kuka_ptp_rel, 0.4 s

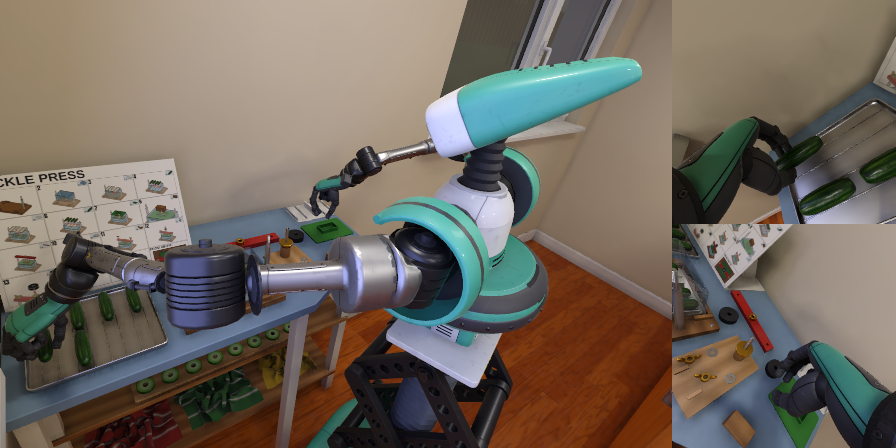R joints 98 61 -101 129 -128 65 -113, 449 -138 153, 0 0 -100, 98 18 0, 18, tips 15 30 125, 24 63 125, 6 63 126, -10 40 66, -21 39 60. L joints 100 58 -121 65 64 -63 93, 562 565 71, 0 0 -100, -31 -95 0, 22, tips 15 -28 124, 24 -66 125, 7 -65 126, -10 -41 58, -21 -40 52. Torso joints 287. Base. Camera -96 680 718, 44 -73 -52, -80 -59 15

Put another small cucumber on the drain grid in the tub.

R: GRIP(17.9)
L: PTP_REL {A1 8.15, A2 4.15, A3 4.01, A4 7.74, A5 -1.27, A6 -10.81, A7 -3.29}
L: GRIP(7.5)
L: SET_ring({ring_x -0.4, ring_y -0.7, ring_z -0.9})
L: SET_little({little_x -0.4, little_y -0.9, little_z -0.8})
